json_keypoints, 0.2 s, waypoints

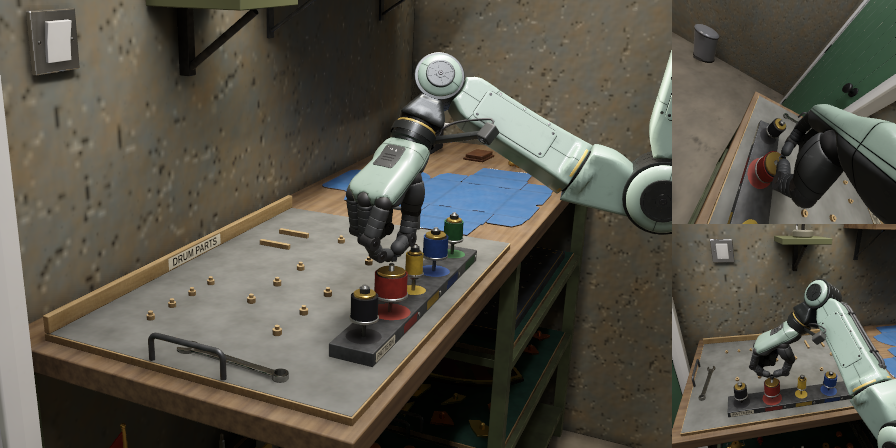R 417 243 111, 0 0 -100, 8 100 0, 0, tips 22 41 129, 24 68 131, 8 53 78, -14 50 70. Base. Camera -164 1154 514, 57 -76 -31, -80 -60 1
{"arm": {"points": [416.7, 243.0, 231.2, 415.7, 233.5, 111.2, 417.4, 253.4, 111.3], "thumb": [22.0, 41.3, 128.9], "index": [24.5, 67.6, 131.0], "middle": [8.4, 53.1, 77.9], "ring": [-13.8, 50.4, 69.6]}, "base": [0.0, 0.0, 0.000]}

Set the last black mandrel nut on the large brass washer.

{"arm": {"points": [416.7, 243.0, 225.2, 415.7, 233.2, 105.2, 417.5, 253.8, 105.3], "thumb": [23.0, 46.3, 126.8], "index": [25.5, 64.2, 129.4], "middle": [8.4, 52.6, 77.9], "ring": [-13.8, 49.6, 70.3]}, "base": [0.2, 0.0, 0.000]}
